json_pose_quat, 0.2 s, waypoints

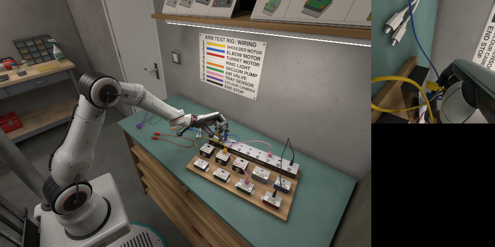R 772 7 70, 36 -80 -48, 92 40 3, 0, tips 25 52 153, 26 82 156, 9 62 96, -15 59 83, -31 57 75. Base. Camera 242 -526 731, 38 70 -60, 85 -52 -7
{"arm": {"position": [0.772, 0.007, 0.070], "rotation": [0.433, 0.478, 0.715, -0.271], "gripper": 0.000, "thumb": [0.025, 0.052, 0.153], "index": [0.026, 0.082, 0.156], "middle": [0.009, 0.062, 0.096], "ring": [-0.015, 0.059, 0.083], "little": [-0.031, 0.057, 0.075]}, "base": [0.000, 0.000, 0.000]}

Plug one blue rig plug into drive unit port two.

{"arm": {"position": [0.771, 0.008, 0.070], "rotation": [0.434, 0.476, 0.714, -0.272], "gripper": 0.010, "thumb": [0.024, 0.044, 0.155], "index": [0.025, 0.090, 0.156], "middle": [0.009, 0.062, 0.102], "ring": [-0.015, 0.058, 0.092], "little": [-0.030, 0.057, 0.081]}}
